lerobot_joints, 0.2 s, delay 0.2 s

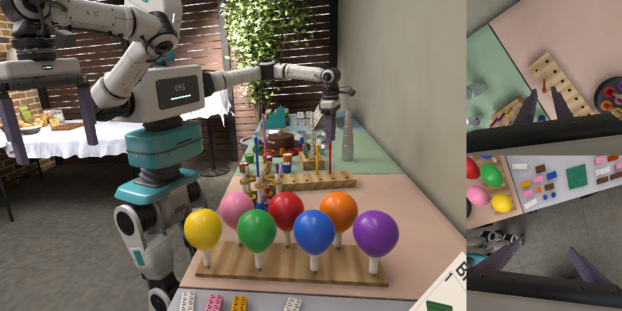R joints 123 -7 83 96 56 96 87, 310 -520 409, 0 0 -100, 0 -100 0, 128. L joints 104 61 -112 70 -80 83 10, 512 482 192, 0 0 -100, 5 -100 0, 36. Torso joints 388. Base. Camera 946 -825 550, -56 78 -29, 82 56 -8
{"right_j1.pos": 123.0, "right_j2.pos": -7.1, "right_j3.pos": 83.1, "right_j4.pos": 95.9, "right_j5.pos": 56.0, "right_j6.pos": 96.3, "right_j7.pos": 87.0, "right_grip.pos": 100, "left_j1.pos": 103.9, "left_j2.pos": 60.7, "left_j3.pos": -112.4, "left_j4.pos": 70.3, "left_j5.pos": -80.1, "left_j6.pos": 82.9, "left_j7.pos": 10.4, "left_grip.pos": 28, "t1.pos": 388.1, "forward.pos": 0.0, "left.pos": 0.0, "turn_left.pos": 0.0}

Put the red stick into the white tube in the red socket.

{"right_j1.pos": 123.1, "right_j2.pos": -7.0, "right_j3.pos": 83.0, "right_j4.pos": 95.8, "right_j5.pos": 56.0, "right_j6.pos": 96.4, "right_j7.pos": 87.0, "right_grip.pos": 100, "left_j1.pos": 103.2, "left_j2.pos": 60.1, "left_j3.pos": -115.8, "left_j4.pos": 70.2, "left_j5.pos": -78.9, "left_j6.pos": 79.0, "left_j7.pos": 10.3, "left_grip.pos": 28, "t1.pos": 387.3, "forward.pos": -0.2, "left.pos": 0.0, "turn_left.pos": 0.0}
